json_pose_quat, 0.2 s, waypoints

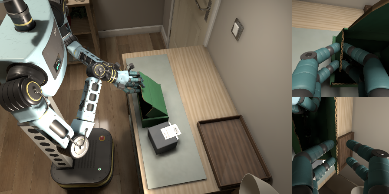R 434 2 262, 80 11 -59, 59 7 81, 20, tips 19 -18 131, 19 18 130, -19 19 131, -19 -18 131. L 460 115 139, 87 2 -49, 10 -99 13, 0, tips 19 7 131, 19 -6 130, -19 -8 130, -19 5 130. Base. Camera 426 -649 1086, 4 58 -82, 100 -4 2
{"right": {"position": [0.434, 0.002, 0.262], "rotation": [0.296, 0.588, 0.671, 0.341], "gripper": 0.020, "thumb": [0.019, -0.018, 0.131], "index": [0.019, 0.018, 0.130], "middle": [-0.019, 0.019, 0.131], "ring": [-0.019, -0.018, 0.131]}, "left": {"position": [0.460, 0.115, 0.139], "rotation": [0.033, 0.859, 0.075, 0.506], "gripper": 0.000, "thumb": [0.019, 0.007, 0.131], "index": [0.019, -0.006, 0.130], "middle": [-0.019, -0.008, 0.130], "ring": [-0.019, 0.005, 0.130]}, "base": [0.000, 0.000, 0.000]}

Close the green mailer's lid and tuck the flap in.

{"right": {"position": [0.435, 0.003, 0.260], "rotation": [0.297, 0.587, 0.672, 0.341], "index": [0.019, 0.018, 0.131], "ring": [-0.019, -0.017, 0.131]}, "left": {"rotation": [0.034, 0.858, 0.076, 0.506], "thumb": [0.019, -0.007, 0.124], "index": [0.019, 0.013, 0.120], "middle": [-0.019, 0.012, 0.119], "ring": [-0.019, -0.013, 0.120]}}
